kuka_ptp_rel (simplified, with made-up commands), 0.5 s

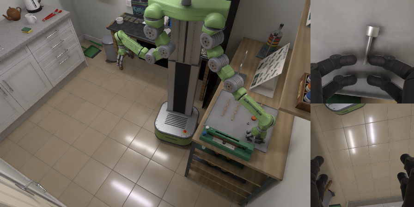R joints 101 -37 74 77 118 151 35, 22 -513 144, 0 0 -100, 95 -31 0, 126, tips 18 -74 147, 18 74 147, -18 74 147, -18 -74 147. L joints 55 35 19 28 30 -97 -119, 395 647 6, 1 0 -100, 6 100 0, 16, tips 19 16 131, 18 -16 131, -18 -16 130, -18 16 130. Torso joints 787. Base. Camera 1269 261 1341, -57 -23 -79, -33 94 -4

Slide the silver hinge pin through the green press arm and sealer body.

L: PTP_REL {A1 2.37, A2 -7.97, A3 8.40, A4 4.43, A5 0.93, A6 -8.53, A7 1.70}
L: GRIP(22.3)
L: SET_thumb({thumb_x 0.0, thumb_y 2.1, thumb_z 0.1})
L: SET_index({index_x 0.0, index_y -2.9, index_z 0.0})
L: SET_middle({middle_x 0.0, middle_y -2.6, middle_z 0.1})
L: SET_ring({ring_x 0.0, ring_y 2.6, ring_z 0.1})
